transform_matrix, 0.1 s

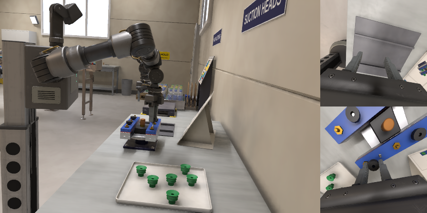R 519 -121 157, 0 0 -100, 56 83 0, 28. L 529 391 166, 0 0 -100, 97 -25 0, 61. Base. Camera 328 -1397 450, 17 97 -18, 98 -16 7
right matrix: -0.828 0.561 -0.002 0.519 0.561 0.828 -0.003 -0.121 0.000 -0.004 -1.000 0.157; gripper: 0.028
left matrix: 0.246 0.969 -0.004 0.529 0.969 -0.246 0.000 0.391 -0.001 -0.004 -1.000 0.166; gripper: 0.061
base: 0.000 0.000 0.000

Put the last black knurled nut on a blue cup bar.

right matrix: -0.899 0.439 0.002 0.525 0.439 0.899 0.004 -0.101 0.000 0.005 -1.000 0.153; gripper: 0.000
left matrix: 0.245 0.970 -0.003 0.528 0.970 -0.245 0.000 0.390 -0.001 -0.003 -1.000 0.166
